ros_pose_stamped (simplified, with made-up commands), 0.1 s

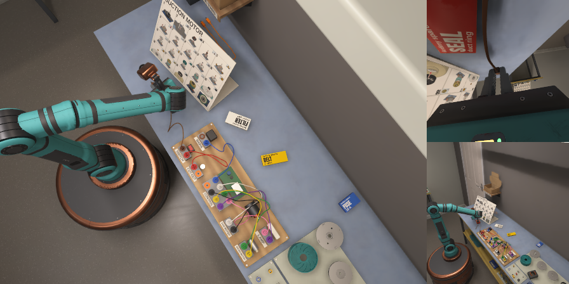R 483 -77 51, 16 74 -66, -98 21 0, 11. Base. Camera 184 -614 1268, 19 14 -97, 57 -82 -1
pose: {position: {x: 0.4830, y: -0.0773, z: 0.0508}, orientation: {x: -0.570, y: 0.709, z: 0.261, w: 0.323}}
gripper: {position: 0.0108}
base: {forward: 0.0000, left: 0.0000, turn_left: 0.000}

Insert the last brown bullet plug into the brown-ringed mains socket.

pose: {position: {x: 0.4749, y: -0.1025, z: 0.1193}, orientation: {x: -0.626, y: 0.706, z: 0.220, w: 0.248}}
gripper: {position: 0.0000}
base: {forward: 0.0000, left: 0.0001, turn_left: 0.000}
